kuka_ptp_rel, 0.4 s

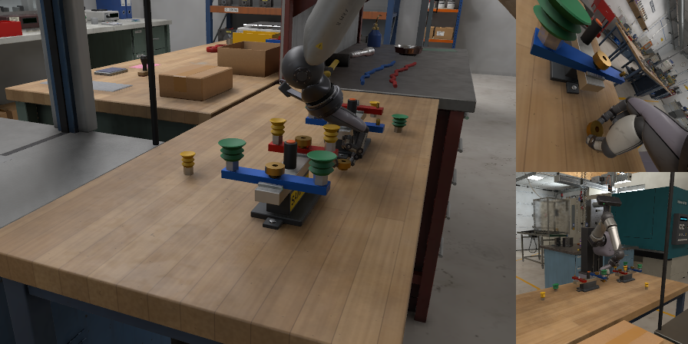R joints 137 18 -16 104 142 59 -27, 356 -378 905, 0 0 -100, -84 -54 0, 11, tips 12 23 104, 12 56 105, 5 37 54, -8 35 49. Torso joints 774. Base. Camera 288 456 1204, 25 -90 -37, -96 -27 2

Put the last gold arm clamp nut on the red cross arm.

PTP_REL {A1 11.16, A2 -2.14, A3 -1.73, A4 0.77, A5 1.59, A6 9.09, A7 -5.21}
GRIP(0.0)
SET_middle({middle_x 0.0, middle_y 1.0, middle_z -0.6})
SET_ring({ring_x 0.0, ring_y 0.8, ring_z -1.7})
